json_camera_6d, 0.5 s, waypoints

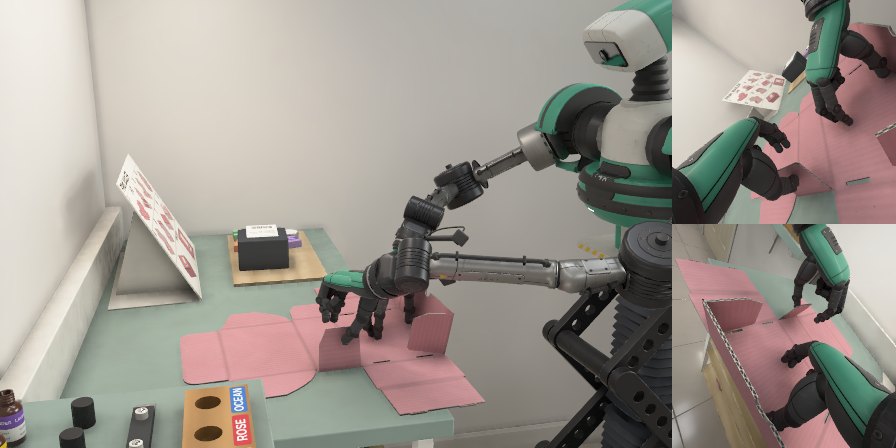R 106 189 1250, 0 97 25, -72 17 -67, 80, tips 15 -1 125, 24 94 126, 6 93 125, -9 40 66, -21 39 60. L 5 172 1120, -36 85 38, 47 52 -71, 41, tips 15 -18 124, 23 -74 125, 7 -74 125, -10 -40 66, -21 -40 59. Base. Camera 1377, -1 -97 -25
{"right": {"position": [0.106, 0.189, 1.250], "rotation": [0.691, 0.177, -0.701, -0.723, 0.173, -0.669], "gripper": 0.080, "thumb": [0.015, -0.001, 0.125], "index": [0.024, 0.094, 0.126], "middle": [0.006, 0.093, 0.125], "ring": [-0.009, 0.040, 0.066], "little": [-0.021, 0.039, 0.060]}, "left": {"position": [0.005, 0.172, 1.120], "rotation": [0.806, 0.081, 0.587, 0.467, 0.523, -0.713], "gripper": 0.041, "thumb": [0.015, -0.018, 0.124], "index": [0.023, -0.074, 0.125], "middle": [0.007, -0.074, 0.125], "ring": [-0.010, -0.040, 0.066], "little": [-0.021, -0.040, 0.059]}, "base": [0.000, 0.000, 0.000]}

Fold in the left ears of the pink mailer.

{"right": {"position": [0.108, 0.199, 1.254], "rotation": [0.691, 0.171, -0.702, -0.722, 0.200, -0.662], "gripper": 0.083, "thumb": [0.016, -0.002, 0.124], "index": [0.024, 0.095, 0.126], "middle": [0.007, 0.097, 0.127], "ring": [-0.009, 0.040, 0.066], "little": [-0.021, 0.039, 0.060]}, "left": {"position": [-0.007, 0.185, 1.164], "rotation": [0.814, 0.094, 0.574, 0.473, 0.466, -0.748], "gripper": 0.038, "thumb": [0.016, -0.021, 0.124], "index": [0.023, -0.073, 0.125], "middle": [0.007, -0.073, 0.125], "ring": [-0.010, -0.040, 0.066], "little": [-0.021, -0.040, 0.059]}, "base": [0.000, 0.000, 0.000]}
